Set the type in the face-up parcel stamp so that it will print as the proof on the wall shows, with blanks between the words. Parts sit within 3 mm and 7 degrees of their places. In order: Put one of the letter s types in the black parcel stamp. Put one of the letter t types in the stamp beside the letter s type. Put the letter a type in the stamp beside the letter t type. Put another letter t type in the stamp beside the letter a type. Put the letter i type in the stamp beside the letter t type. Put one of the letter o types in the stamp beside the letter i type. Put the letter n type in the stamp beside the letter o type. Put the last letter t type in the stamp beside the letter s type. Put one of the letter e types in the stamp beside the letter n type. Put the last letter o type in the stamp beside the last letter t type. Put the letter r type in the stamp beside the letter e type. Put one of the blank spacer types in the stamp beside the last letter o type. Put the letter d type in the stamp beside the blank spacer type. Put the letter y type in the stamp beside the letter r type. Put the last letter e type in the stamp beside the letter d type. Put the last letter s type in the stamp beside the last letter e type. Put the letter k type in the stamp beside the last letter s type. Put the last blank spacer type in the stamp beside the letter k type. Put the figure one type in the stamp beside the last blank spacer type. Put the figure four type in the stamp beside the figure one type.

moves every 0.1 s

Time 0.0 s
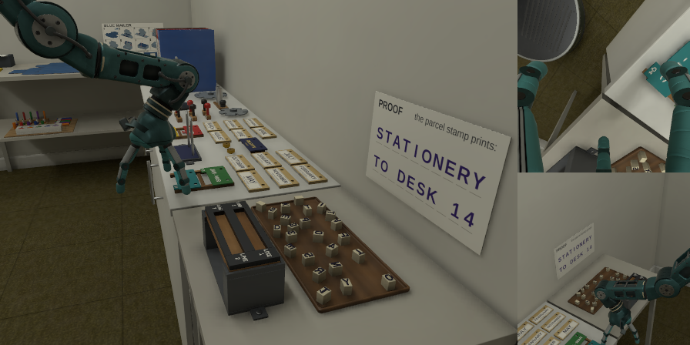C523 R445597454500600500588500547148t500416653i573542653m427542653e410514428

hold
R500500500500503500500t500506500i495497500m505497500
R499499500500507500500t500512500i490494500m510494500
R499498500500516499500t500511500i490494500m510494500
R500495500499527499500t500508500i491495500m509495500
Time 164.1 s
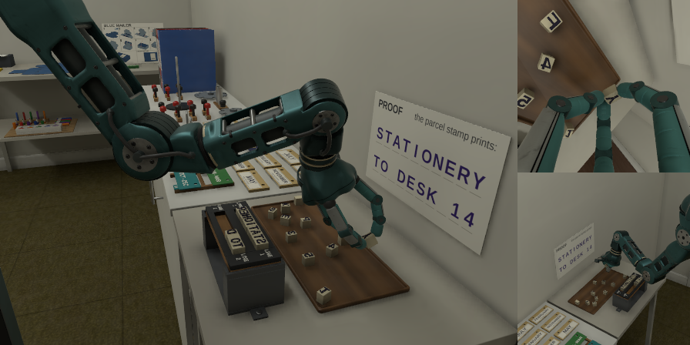C523 R546594389554583486558451435014t500492652i525514653m492504653e461553390

R504497510473455494500
R502496511472455495500
R497494512472456497500
R492492512472456498500
R487488512472456500500
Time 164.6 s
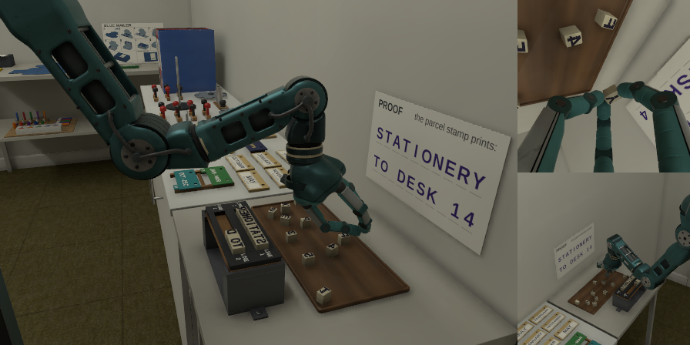C523 R546592394567574496574434512014t500492652i525514653m492504653e457556395

R481486512471456503500
R473484513471456505500
R467483513472456507500
R462482513473456508500
R459482513474456510500
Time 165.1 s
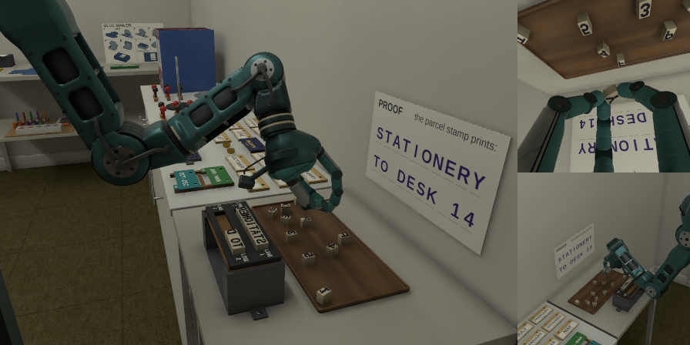C523 R531583402557581510529468590014t500492652i525514654m492504653e446560399

R455482513475455511500
R453482513476454511500
R451486513479454511500
R451491512481455512500
R457502510484460511500
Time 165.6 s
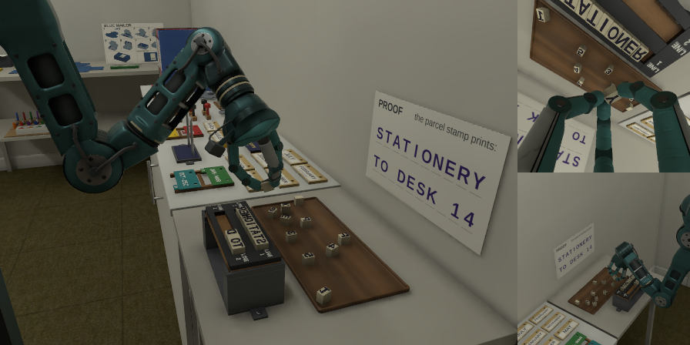C523 R506575408531594510453506588014t500492652i525514654m492504653e433564399

R466513507488468509500
R480521504494481506500
R492522502498492503500
R498516501
R500506500500499500500
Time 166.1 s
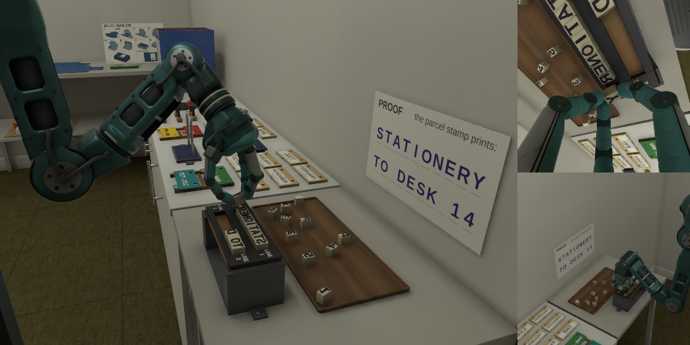C523 R496583410519598507428509568014t500492652i525514654m492504653e423565395

R500501500
hold
R500500500500501500500
R501501498499502501500
R503502496498504502500
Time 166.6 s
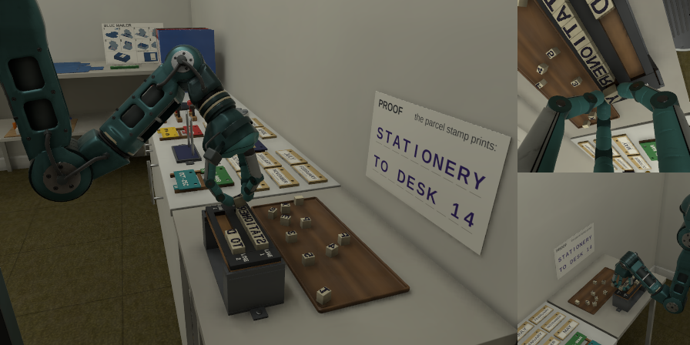C523 R496584410519598506428509569014t500492652i525514654m492504653e423565395

R503502496497503501500
R501501497497502500500
R500501499
R500502499
R500503500
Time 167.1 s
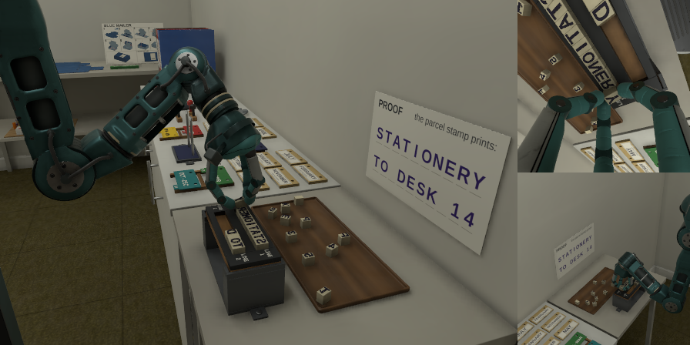C523 R497585409519598503430511571014t500492652i525514653m492504653e424565395

R499503500
R498502500499500502500
R499502499498500505500
R503503500497500512500
R506504501496500518500
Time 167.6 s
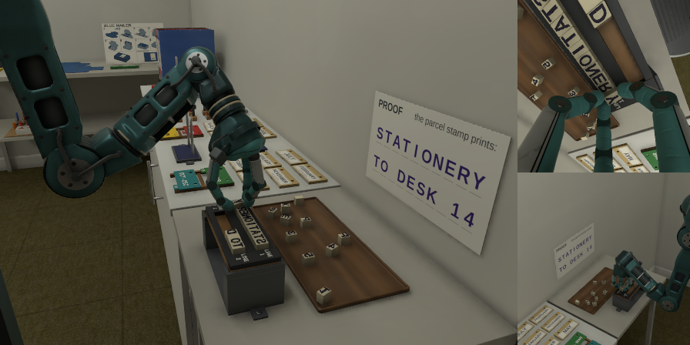C523 R497586409511599500430508571014t500492652i525514653m492504653e427565397

R506504501499500515500
R503503500503500507500
R500502499505500502500
R500501499504500501500
R500501500503500500500
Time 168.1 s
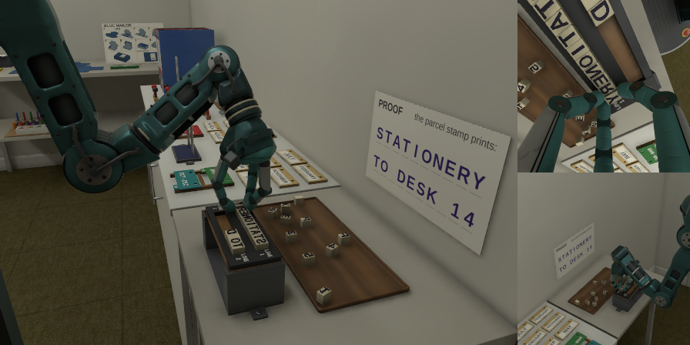C523 R498588409496600504429494570014t500492652i525514653m492504653e435563399

R501501500
R500501500500500500500
R500500500
Rt500497502i504502500m498501500
Rt500495502m497502500
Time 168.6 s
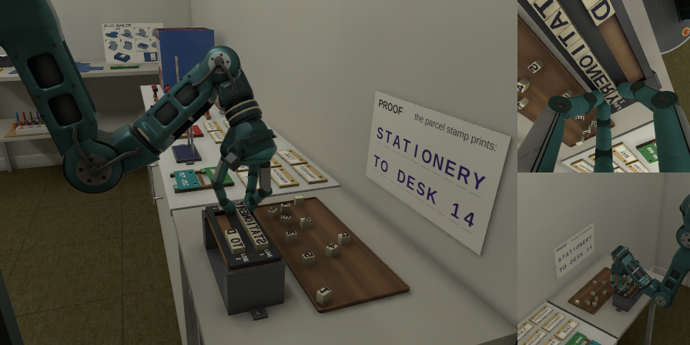C523 R498588409496600504429494570017t500490652i526515653m491505653e435563399

Rt500494503i503502499
Ri504502500m499501500
Rt500497501i502501500m501500500
Rt500499500
Rt500501499
Rt500503498
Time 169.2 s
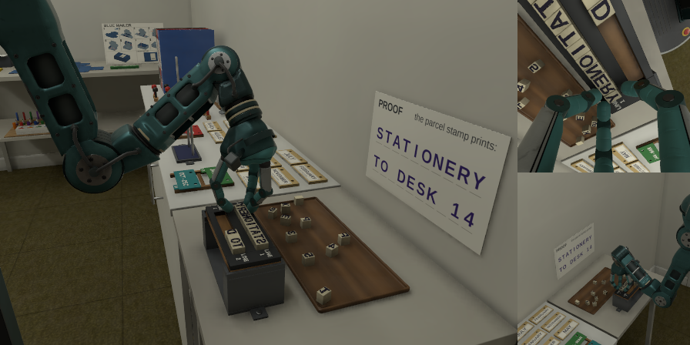C523 R498588409496600504429494570021t500488653i530517653m491505653e435563399

Rt500504498
Rt500502499
Rt500500501
Rt500499501
Rt500498501
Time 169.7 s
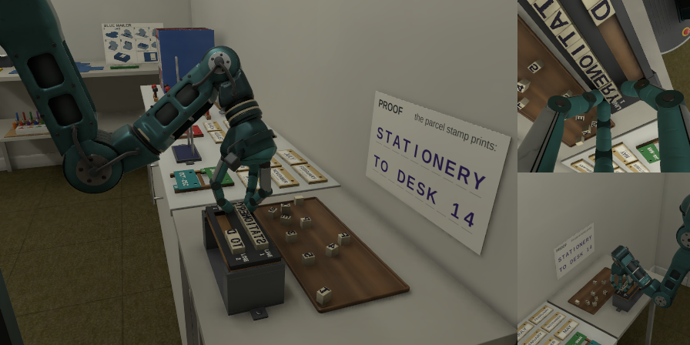C523 R498588409496600504429494570020t500490653i530517653m491505653e435563399

hold
Rt500499500
Rt500501500
R501493500501501499500
R502485501501502498500
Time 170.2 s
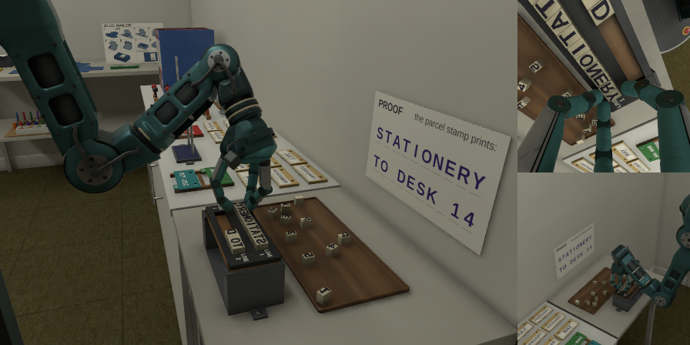C523 R498586409497600505430494571020t500490653i530517653m491505653e435563399

R508479505505510493500
R515478511511519487500
R523483517518529482500
R527491521524537481500
R528502523528541484500i501500499
